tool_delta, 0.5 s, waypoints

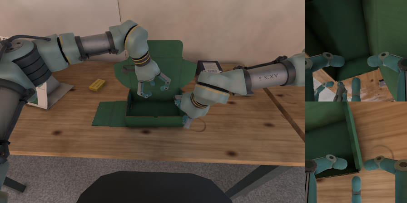R 131 435 378, -7 90 44, 72 35 -60, 34, tips 0 -27 133, 21 12 131, -21 12 131. L 11 393 466, 30 95 11, -26 -3 97, 48, tips 0 31 133, 28 -16 132, -28 -16 133. Base. Head 2 45. Camera 521, 0 70 71, 100 0 0

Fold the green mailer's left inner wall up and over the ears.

R499449494479492574501t500501500i501501500m499501501 L654535461508516562501t500500500i500499500m500500500 B500500500 E500500
